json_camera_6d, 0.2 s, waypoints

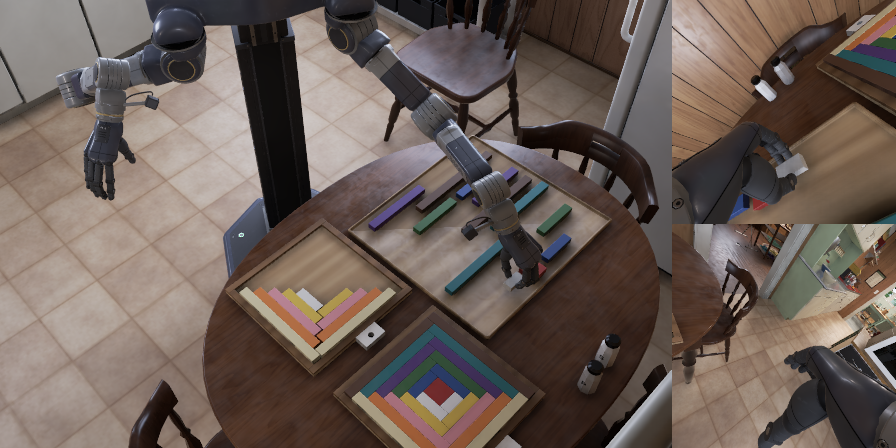R -498 -109 1656, 5 64 76, -28 74 -61, 96, tips 15 -12 123, 21 106 124, 4 106 125, -13 107 122, -28 104 102. L 421 127 1685, 5 65 76, -68 -53 50, 19, tips 15 -30 124, 23 -63 125, 6 -64 125, -10 -41 60, -21 -40 54. Base. Camera 1434, -5 -64 -76
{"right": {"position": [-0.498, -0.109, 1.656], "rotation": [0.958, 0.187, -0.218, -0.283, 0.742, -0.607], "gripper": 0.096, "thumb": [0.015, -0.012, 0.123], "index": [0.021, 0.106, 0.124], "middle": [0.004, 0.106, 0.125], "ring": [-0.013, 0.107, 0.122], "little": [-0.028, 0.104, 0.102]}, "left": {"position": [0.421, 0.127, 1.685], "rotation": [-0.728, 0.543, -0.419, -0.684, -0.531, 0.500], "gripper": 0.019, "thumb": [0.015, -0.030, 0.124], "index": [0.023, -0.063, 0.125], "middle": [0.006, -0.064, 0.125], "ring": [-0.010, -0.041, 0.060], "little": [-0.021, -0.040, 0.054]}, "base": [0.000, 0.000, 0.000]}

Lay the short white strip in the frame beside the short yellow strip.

{"right": {"position": [-0.498, -0.109, 1.657], "rotation": [0.958, 0.187, -0.219, -0.283, 0.743, -0.607], "gripper": 0.096, "thumb": [0.015, -0.012, 0.123], "index": [0.021, 0.106, 0.124], "middle": [0.004, 0.106, 0.125], "ring": [-0.013, 0.107, 0.122], "little": [-0.028, 0.104, 0.102]}, "left": {"position": [0.389, 0.116, 1.670], "rotation": [-0.728, 0.546, -0.414, -0.682, -0.516, 0.518], "gripper": 0.004, "thumb": [0.017, -0.048, 0.118], "index": [0.022, -0.054, 0.122], "middle": [0.006, -0.056, 0.122], "ring": [-0.010, -0.041, 0.058], "little": [-0.021, -0.041, 0.053]}, "base": [0.000, 0.000, 0.000]}
